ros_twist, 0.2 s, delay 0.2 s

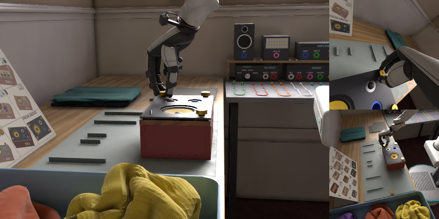R 604 -112 136, 0 1 -100, 82 -57 0, 19, tips 21 47 177, 34 87 178, 8 86 178, -14 57 94, -30 55 84. Base. Camera 257 999 347, 29 -93 -23, -96 -29 -2

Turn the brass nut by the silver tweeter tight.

twist: {linear: {x: 0.003, y: 0.002, z: 0.001}, angular: {x: -0.02, y: -0.01, z: -1.24}}
gripper: {position: 0.000}
thumb: {thumb_x: 0.014, thumb_y: 0.103, thumb_z: -0.048}
index: {index_x: -0.008, index_y: -0.053, index_z: -0.020}
middle: {middle_x: -0.005, middle_y: -0.049, middle_z: -0.022}
ring: {ring_x: 0.000, ring_y: 0.000, ring_z: -0.008}
little: {little_x: 0.004, little_y: 0.001, little_z: -0.014}
cmd_vel: {linear: {x: 0.000, y: 0.000}, angular: {z: 0.00}}
